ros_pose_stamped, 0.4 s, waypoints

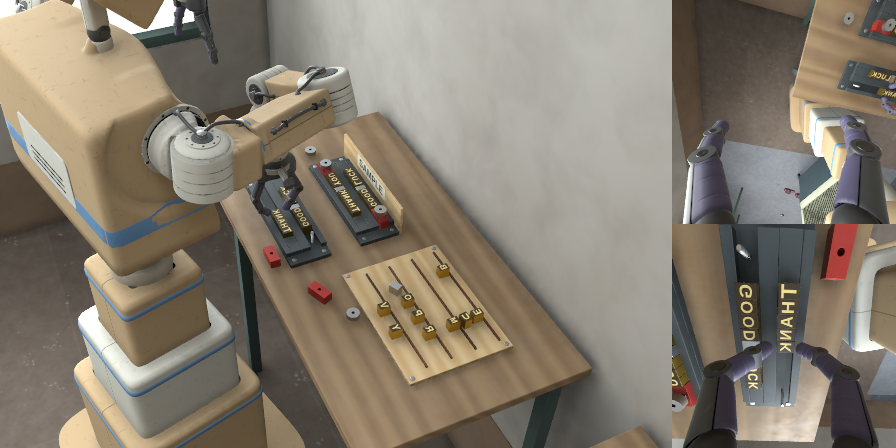R 315 -33 38, 0 0 -100, -97 25 0, 26, tips 0 -21 145, 0 21 146. L 347 300 275, 0 0 -100, 0 -100 0, 126, tips 0 75 146, 0 -74 147. Base. Camera -433 -1168 1239, 46 57 -68, 78 -63 0
right_pose: {position: {x: 0.3148, y: -0.0327, z: 0.0380}, orientation: {x: -0.611, y: 0.791, z: 0.001, w: 0.002}}
right_gripper: {position: 0.0263}
right_thumb: {thumb_x: 0.0000, thumb_y: -0.0214, thumb_z: 0.1453}
right_index: {index_x: 0.0000, index_y: 0.0215, index_z: 0.1459}
left_pose: {position: {x: 0.3467, y: 0.3000, z: 0.2753}, orientation: {x: 1.000, y: 0.000, z: -0.001, w: 0.001}}
left_gripper: {position: 0.1261}
left_thumb: {thumb_x: 0.0000, thumb_y: 0.0746, thumb_z: 0.1460}
left_index: {index_x: 0.0000, index_y: -0.0740, index_z: 0.1466}
base: {forward: 0.0000, left: 0.0000, turn_left: 0.000}

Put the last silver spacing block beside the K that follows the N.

right_pose: {position: {x: 0.3264, y: -0.1017, z: 0.0542}, orientation: {x: -0.516, y: 0.857, z: 0.000, w: -0.001}}
right_gripper: {position: 0.0268}
right_thumb: {thumb_x: 0.0000, thumb_y: -0.0224, thumb_z: 0.1463}
right_index: {index_x: 0.0000, index_y: 0.0215, index_z: 0.1461}
left_pose: {position: {x: 0.3467, y: 0.2997, z: 0.2753}, orientation: {x: 1.000, y: 0.000, z: -0.001, w: 0.001}}
base: {forward: 0.0001, left: -0.0001, turn_left: 0.000}
